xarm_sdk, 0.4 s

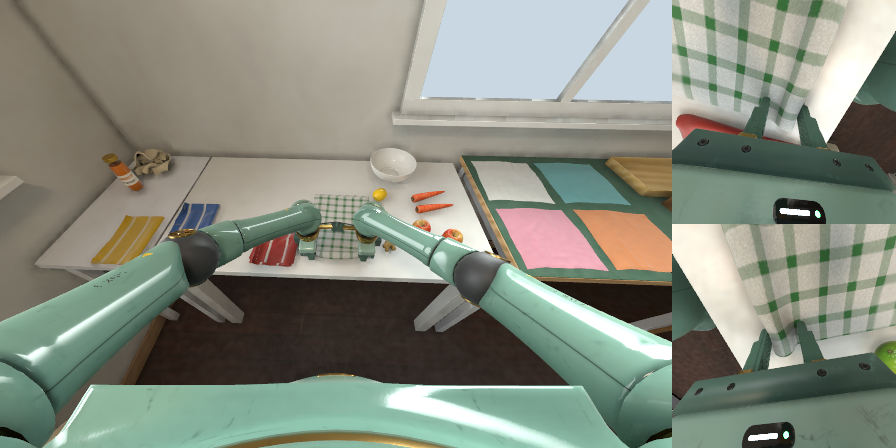R 515 -93 15, 9 -2 -100, 100 -3 9, 36. L 521 83 14, 9 0 -100, -100 4 -9, 39. Base. Head 0 52. Camera 118 0 681, 62 0 -79, 0 -100 0
right.set_servo_cartesian([514.6, -92.8, 14.8, 174.9, 0.7, 88.5])
right.set_gripper_position(276)
left.set_servo_cartesian([521.4, 83.1, 14.5, -175.1, 0.1, -92.1])
left.set_gripper_position(299)
base.move(0.0, 0.0, 0.0)
head.move(0.1, 52.0)

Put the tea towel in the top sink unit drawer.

right.set_servo_cartesian([524.1, -93.4, 12.3, 172.7, 0.6, 88.5])
right.set_gripper_position(153)
left.set_servo_cartesian([532.8, 82.3, 12.6, -172.4, 0.2, -91.8])
left.set_gripper_position(159)
base.move(0.2, 0.0, 0.0)
